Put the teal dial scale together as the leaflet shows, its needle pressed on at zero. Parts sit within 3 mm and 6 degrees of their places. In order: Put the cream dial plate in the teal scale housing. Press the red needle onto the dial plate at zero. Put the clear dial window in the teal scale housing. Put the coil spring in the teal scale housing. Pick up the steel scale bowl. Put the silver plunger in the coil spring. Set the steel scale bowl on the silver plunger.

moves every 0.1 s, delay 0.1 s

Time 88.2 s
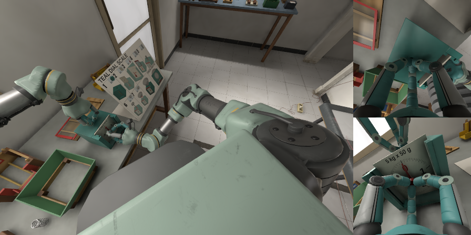C556 R414641322403501525515584553009t500487632i511506632m489505632e517597338 L398625327499600501575500566000t500506646i504498646m495498646e375559261

hold
L503506496
Li462522459
hold
R498499500
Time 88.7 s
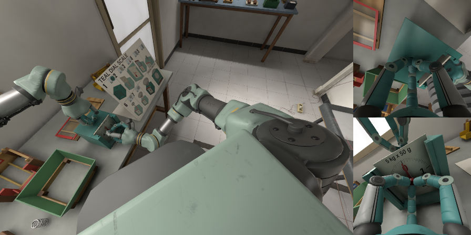C556 R414641322403501525515584553009t500487632i511506632m489505632e517596337 L398625327499600501575500566000t500506646i505498646m496498646e375559260

R497499500
R496499500
R495499501
R495499501
hold
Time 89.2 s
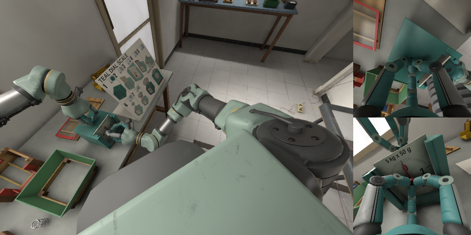C556 R413641322403501525515584553009t500487632i511506632m489505632e516596337 L398625327499600501575500567000t500506646i505498646m496498646e375559260

R496498500 L507506495
hold
hold
hold
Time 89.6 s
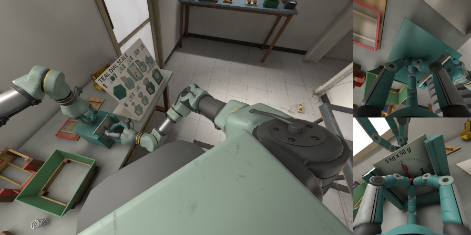C556 R412641322403502525515584553009t500487632i511506632m490505632e516596337 L397625327499600501575500567000t500506645i505498646m496497646e375559260

hold
L509508493
L510509493498501498500
L512510492
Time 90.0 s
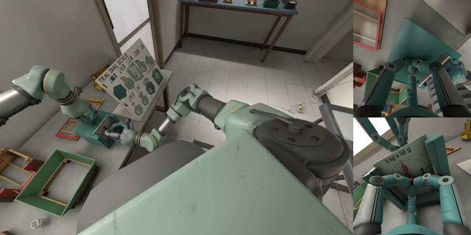C556 R412641322403502525515584553009t500487632i511506632m489505632e516596337 L397624327498600502575500567000t500506645i505498646m496497646e375558260

L513512491497501498500
L514513490497501497500
L514514489496501497500
R499499500
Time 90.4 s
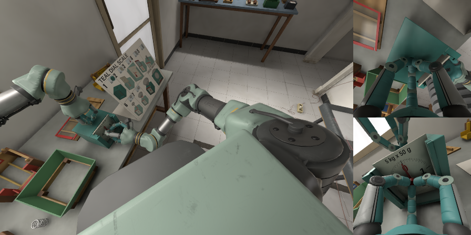C556 R412641322403501525515584553009t500487632i511506632m489505632e516596337 L398624327498600502575500566000t500506645i505498646m496497646e375558260

hold
hold
hold
Rt500504498i497498499
R496499501
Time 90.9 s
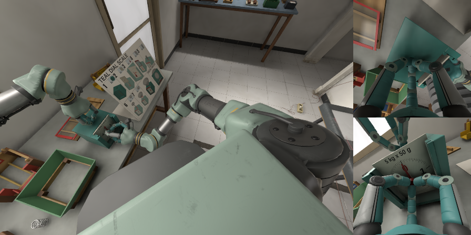C556 R412641322403501525515584553009t500487632i511506632m489505632e516596337 L398624327498600501575500567000t500506645i505498646m496497646e375558260

R495499501
R493499502
R493499502 Lt500469476
R492499502
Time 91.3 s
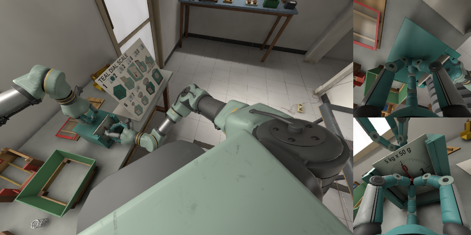C556 R412641322403501525515584553009t500487632i511506632m490505632e516597337 L398624327498600501575500567000t500506645i505498646m496497646e375558260

Rt500503499i495498498m504498497
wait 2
R495499501
R497499501 L513515489497502497500
R499499500500499500500
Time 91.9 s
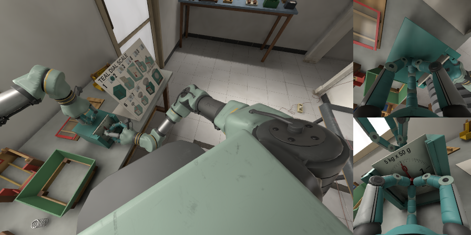C556 R412641322403501526515584553009t500487632i511505632m490505632e515597337 L398624327498600501574500567000t500505645i505498646m496497646e375558261

R502499499
R503500499
R504500498500500500500
hold
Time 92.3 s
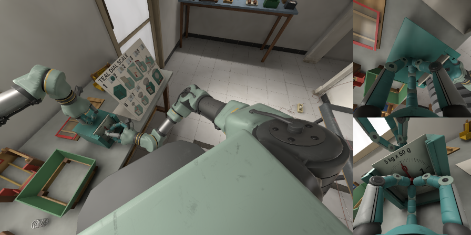C556 R413641322403501526515584553009t500487632i511505632m490505632e516597337 L399624327498600502575500566000t500506646i505498646m496497646e375558260

hold
hold
L510515489
hold
hold
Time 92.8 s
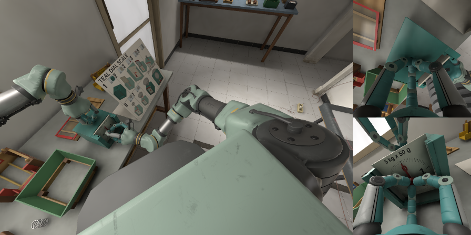C556 R413641322403501526515584553009t500487633i511505632m490505632e517597337 L399624327498600502575500566000t500506646i505498646m496497646e375558260

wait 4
R502499499
R503499499
hold
hold
hold
R502499499
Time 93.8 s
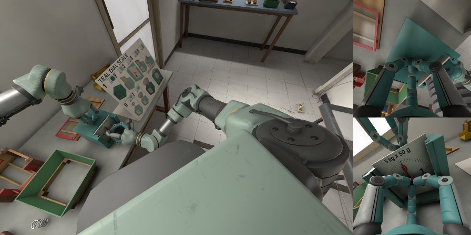C556 R414641322403501526515584553008t500487633i511505632m490505632e517597337 L399624327499600502575500566000t500506646i505499646m497497646e375558260

Rt500504497i495498496m504499498
hold
hold
Rm503499498
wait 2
Rt500502498i498499498m502499499
Rt500501500i499500500m501500500
Rt500498500i501501500m499501500
Rt500497500i503502500m497502500
R501499499t500496500i504502500m496502500
Rt500492500i509505500m492504500
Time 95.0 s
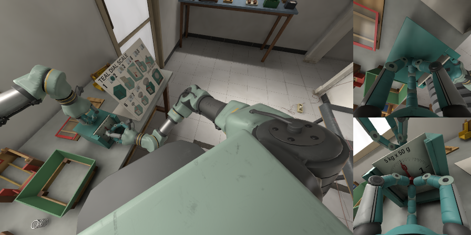C556 R414641322403502526516584553012t500485633i511506632m488506632e517597337 L399624327499600502575500566000t500506646i505499646m497497646e375558260

Rt500491500i513508501m491506501
Ri513508501m493505500
Ri513508502
Ri512508503m498501500
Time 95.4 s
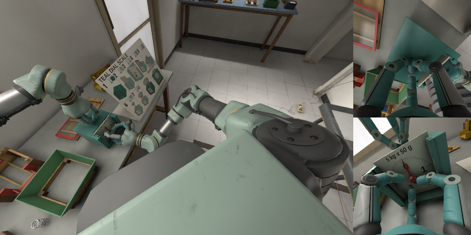C556 R414642321403502526515584552030t500475633i518510630m480512632e517598337 L399624327499600502575500566000t500506646i505499646m496497646e375558260

hold
Ri511507503
Ri511507504 L509514490
R503498505i511507504 L508514491
R507498504 L506512492
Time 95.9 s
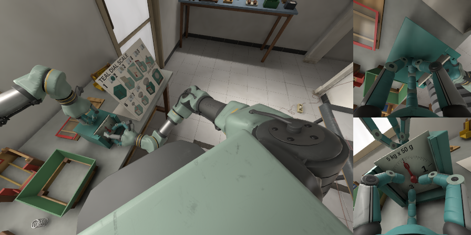C556 R414642321404502526516584552033t500475633i520511630m478512632e517598337 L399624327499600502575500566000t500506646i505498646m496497646e375558261

R513498502i511507504 L505509494
R520497500i510507504 L503502495
R526497497i509506504 L502493496
R526497494i501501501 L501483496498500498500
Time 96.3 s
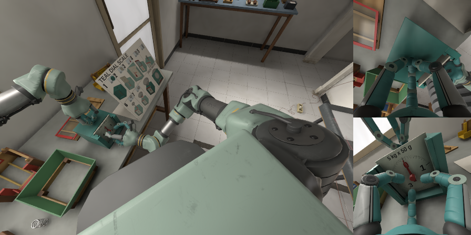C556 R417641321404502527516584553038t500475633i527516633m478512632e520598337 L399624327500600500575500566000t500506646i505498646m496497646e376558261

R523498492i494496498e513499504 L499472497499498498500
R517498494i492495498 L498469498500494497500t500476483i467518469m532519469
Ri494496498 L495474499500489496500t500511505i498500499m501501499
L492484500500483494500t500557507i544474507m455474507
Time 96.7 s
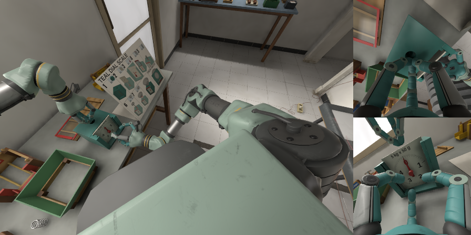C556 R423641319403501526515584553037t500475633i525515634m478512632e524598339 L398618326502600498574500567000t500506646i505498646m495497646e374554260

L490493500500479493500t500570502i562463502m435461501
L489500499500476492500t500554496i558466497m442465497
L489503498501474491500t500529492i533481492
L489504497501473491500
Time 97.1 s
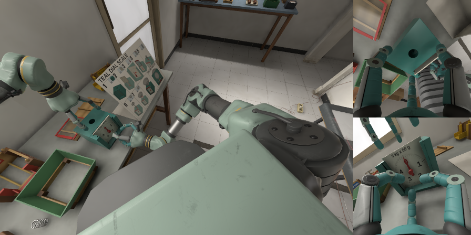C556 R424641319403501526515584553035t500475633i522513633m478512632e525598339 L396615327509600500559495581122t500572651i558467652m441466652e373554258

L489503497501473490500
L488503497501473491500
R501499499 L488503498501474490500t500499500
L488504498500474491500e496518487
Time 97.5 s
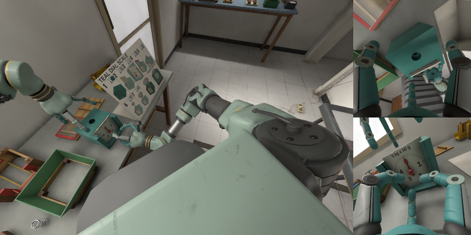C556 R424641319403501526515584553035t500475633i522513633m478512632e525598339 L392616326519598505532489594142t500584646i571459647m430459647e371559253

L488504498500474491500e497519488
L488503498500473491500
L488503497500473491500
L488503497501473490500
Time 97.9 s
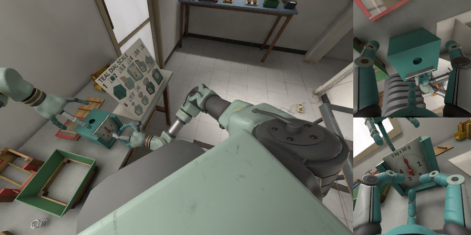C556 R425641319403501526515584553035t500475633i522513633m478512632e525598339 L388618326527596512502487599142t500582646i571459647m430459647e369565249

L488504496501474490500
L487503497501474490500
L488504496500474490500
L487503497500473491500
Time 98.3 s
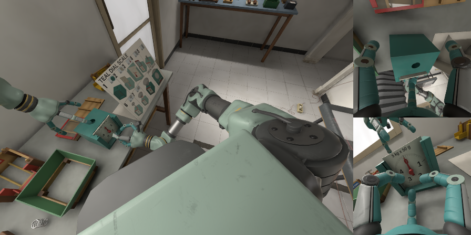C556 R425641319403501526515584553035t500475633i522513633m478512632e525598339 L384619326532592521472488595142t500582646i571459647m430459647e367570243

L488504497499473491500
L487504497499473490500
L487505497500474490500
L486505497500474490500
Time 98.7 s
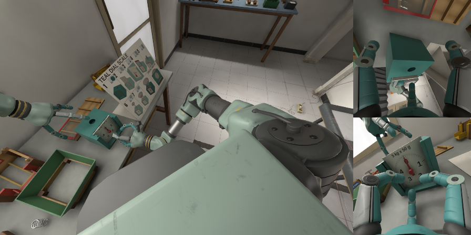C556 R425641319403501526515584553035t500475633i522513633m478512632e525598339 L380621325534589530444493583142t500582646i571459647m430459647e366574237

L485505497500474490500
L485505497500474490500
L485505497500473490500
L484505497499473490500
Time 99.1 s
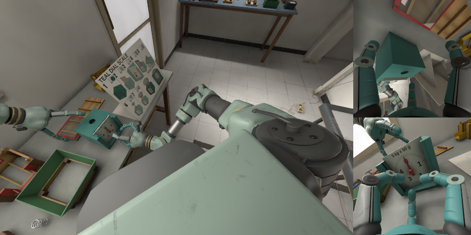C556 R425641319403501526515584553035t500475633i522513633m478512632e525598339 L375623325534585540423501563142t500582646i571459647m430459647e366579232

L484506497499473490500
L483507498500474490500
L482507498500474490500
L480507498500474490500
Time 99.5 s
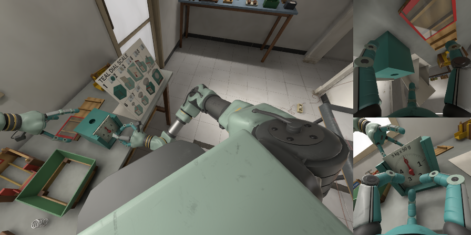C556 R425641319403501526515584553035t500475633i522513633m478512632e525598339 L369625324530582549408511538142t500582646i571459647m430459647e366583227

L480507498500474490500
L479508497500474490500
L479508497501474490500
L479507497501475490500
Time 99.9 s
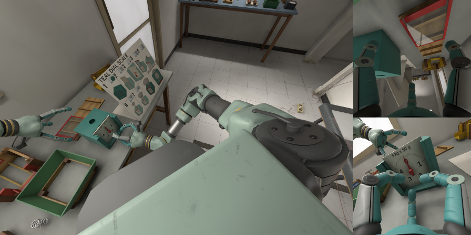C556 R425641319403501526515584553035t500475633i522513633m478512632e525598339 L362628324524579556403522511142t500582646i571459647m430459647e367587223

L481507497501477491500e506515495
L484505498501481492500
L488503498501485494500
L492501499
